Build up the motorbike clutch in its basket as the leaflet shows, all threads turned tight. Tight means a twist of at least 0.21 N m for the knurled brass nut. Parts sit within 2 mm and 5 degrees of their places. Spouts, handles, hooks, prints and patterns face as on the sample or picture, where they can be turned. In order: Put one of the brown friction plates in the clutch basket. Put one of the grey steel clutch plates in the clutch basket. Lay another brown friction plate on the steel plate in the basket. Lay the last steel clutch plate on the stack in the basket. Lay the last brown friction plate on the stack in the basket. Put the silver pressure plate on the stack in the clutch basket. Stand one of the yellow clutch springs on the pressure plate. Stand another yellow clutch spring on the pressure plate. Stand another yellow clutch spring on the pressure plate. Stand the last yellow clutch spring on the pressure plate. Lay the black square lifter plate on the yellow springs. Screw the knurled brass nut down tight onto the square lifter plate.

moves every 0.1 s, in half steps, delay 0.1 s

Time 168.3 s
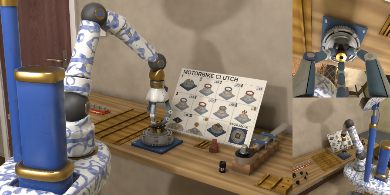C516 R514647669502600500568499426037t500474647i523514647m477514647e450535638

R497500497498398501500
R496500500498398501500
R497500499500398500500
R497500497500398500500
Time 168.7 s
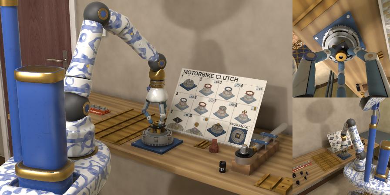C516 R513647669501600499600499496037t500474647i523514647m477514647e453534635

R497500497498398501500
R497500499498398501500
R497500499500398500500
R497500499500398500500
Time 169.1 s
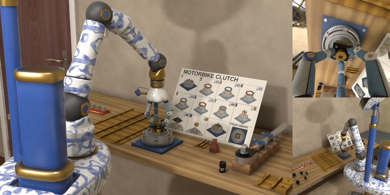C516 R514647669501600500567499574037t500474647i523514647m477514647e456534631

R495502498498398501500
R495502498498398501500
R497500499500396500500
R497500499500396500500
